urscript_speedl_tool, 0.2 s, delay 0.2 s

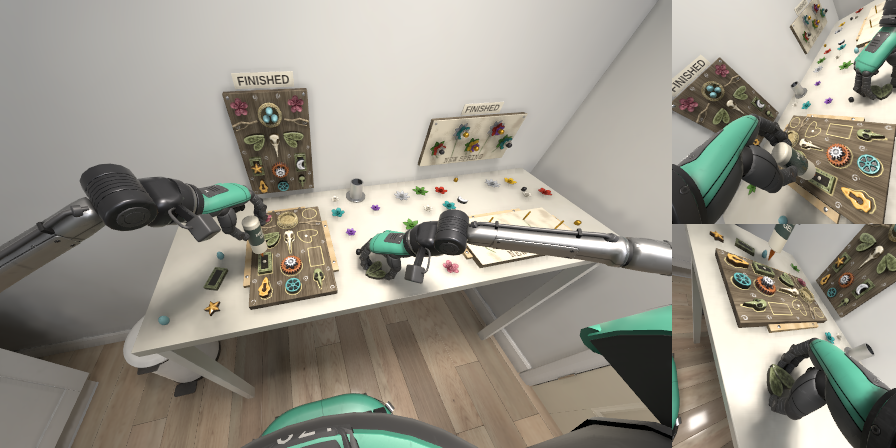R 112 484 309, -1 100 -2, -80 0 60, 42, tips 15 18 125, 24 75 126, 7 75 125, -10 41 61, -22 40 55. L -172 343 320, 9 98 16, -47 19 -87, 28, tips 16 -25 124, 24 -68 125, 6 -68 125, -10 -43 56, -22 -42 51. Base. Head -12 42. Camera 498, 1 72 69, 100 -1 0

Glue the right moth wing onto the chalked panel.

speedl(in_tool([0.011, 0.054, -0.086, 0.00, 0.01, 0.22]), a=5) # right
rq_move(183) # right
set_thumb([0.000, 0.000, 0.000]) # right
set_index([0.000, 0.000, 0.000]) # right
set_middle([0.000, 0.000, 0.000]) # right
set_ring([0.000, 0.000, 0.000]) # right
set_little([0.000, 0.000, 0.000]) # right
speedl(in_tool([-0.087, 0.069, -0.019, 0.00, 0.00, 0.00]), a=5) # left
rq_move(221) # left
set_thumb([0.000, 0.000, 0.000]) # left
set_index([0.000, 0.000, 0.000]) # left
set_middle([0.000, 0.000, 0.000]) # left
set_ring([0.000, 0.000, 0.000]) # left
set_little([0.000, 0.000, 0.000]) # left
set_base([0.000, 0.000, 0.00])
set_head([0.00, 0.00])
